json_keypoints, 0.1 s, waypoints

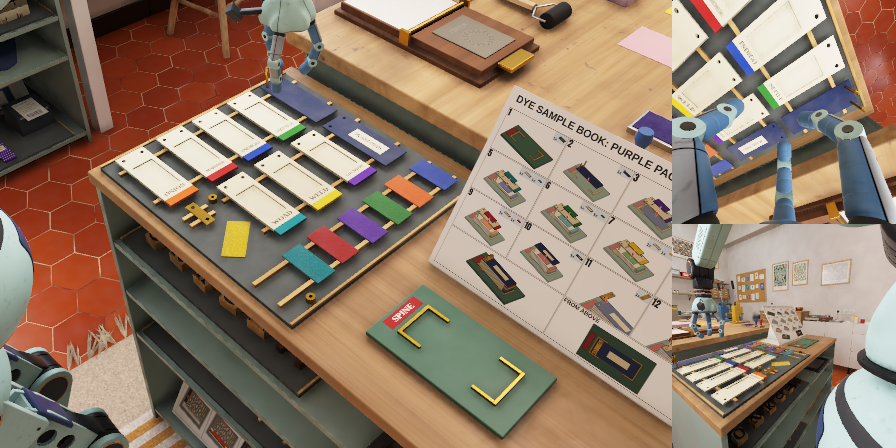R 612 -51 137, 0 0 -100, 89 45 0, 58, tips 0 -58 147, 23 14 147, -23 14 147. Base. Camera -173 -905 880, 53 49 -70, 70 -71 3
{"arm": {"points": [612.7, -50.5, 257.1, 577.6, -68.7, 137.3, 647.3, -33.3, 136.9], "thumb": [0.0, -57.9, 146.7], "index": [22.9, 13.6, 146.9], "middle": [-22.9, 13.6, 146.9]}, "base": [0.0, 0.0, 0.000]}

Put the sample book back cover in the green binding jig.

{"arm": {"points": [667.9, -10.8, 216.5, 630.6, -18.1, 96.2, 707.4, -3.4, 96.9], "thumb": [0.0, -58.2, 146.6], "index": [23.7, 13.8, 147.3], "middle": [-23.7, 13.8, 147.3]}, "base": [-0.2, 0.1, 0.000]}
